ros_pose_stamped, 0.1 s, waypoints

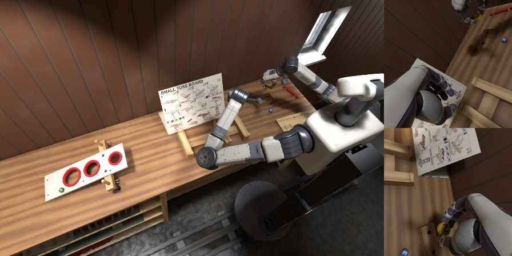R 532 -92 261, -4 -25 -97, 69 70 -21, 18, tips 15 28 124, 23 62 125, 6 60 125, -10 43 56, -22 42 51. L 452 197 302, -1 0 -100, -82 58 1, 14, tips 15 -32 124, 21 -62 125, 4 -62 125, -12 -62 121, -27 -64 109. Base. Camera -190 827 1362, 48 -27 -84, -42 -91 6
right_pose: {position: {x: 0.5318, y: -0.0924, z: 0.2611}, orientation: {x: 0.370, y: 0.920, z: -0.125, w: 0.028}}
right_gripper: {position: 0.0176}
right_thumb: {thumb_x: 0.0153, thumb_y: 0.0284, thumb_z: 0.1240}
right_index: {index_x: 0.0235, index_y: 0.0623, index_z: 0.1250}
right_middle: {middle_x: 0.0064, middle_y: 0.0598, middle_z: 0.1250}
right_ring: {ring_x: -0.0104, ring_y: 0.0432, ring_z: 0.0559}
right_little: {little_x: -0.0221, little_y: 0.0420, little_z: 0.0508}
left_pose: {position: {x: 0.4519, y: 0.1974, z: 0.3016}, orientation: {x: 0.459, y: -0.888, z: -0.003, w: 0.002}}
left_gripper: {position: 0.0143}
left_thumb: {thumb_x: 0.0150, thumb_y: -0.0324, thumb_z: 0.1244}
left_index: {index_x: 0.0211, index_y: -0.0616, index_z: 0.1255}
left_middle: {middle_x: 0.0037, middle_y: -0.0618, middle_z: 0.1250}
left_ring: {ring_x: -0.0125, ring_y: -0.0616, ring_z: 0.1214}
left_little: {little_x: -0.0271, little_y: -0.0641, little_z: 0.1088}
base: {forward: 0.0000, left: 0.0000, turn_left: 0.000}

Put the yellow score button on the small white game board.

right_pose: {position: {x: 0.5063, y: -0.0665, z: 0.2952}, orientation: {x: 0.327, y: 0.934, z: -0.142, w: 0.030}}
right_gripper: {position: 0.0039}
right_thumb: {thumb_x: 0.0155, thumb_y: 0.0443, thumb_z: 0.1191}
right_index: {index_x: 0.0224, index_y: 0.0556, index_z: 0.1230}
right_middle: {middle_x: 0.0060, middle_y: 0.0510, middle_z: 0.1212}
right_ring: {ring_x: -0.0105, ring_y: 0.0435, ring_z: 0.0558}
right_little: {little_x: -0.0217, little_y: 0.0420, little_z: 0.0507}
left_pose: {position: {x: 0.4520, y: 0.1975, z: 0.3015}, orientation: {x: 0.463, y: -0.886, z: 0.000, w: 0.002}}
left_gripper: {position: 0.0148}
left_thumb: {thumb_x: 0.0151, thumb_y: -0.0313, thumb_z: 0.1245}
left_index: {index_x: 0.0211, index_y: -0.0626, index_z: 0.1255}
left_middle: {middle_x: 0.0035, middle_y: -0.0618, middle_z: 0.1256}
base: {forward: 0.0000, left: 0.0002, turn_left: 0.000}
